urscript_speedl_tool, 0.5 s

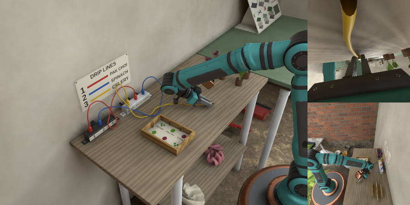R 227 843 1034, 81 58 6, -8 0 100, 14. Camera 863, -3 63 78, 100 4 0

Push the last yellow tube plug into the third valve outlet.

speedl(in_tool([-0.111, -0.013, -0.131, 0.02, 0.54, 0.02]), a=5)
rq_move(254)
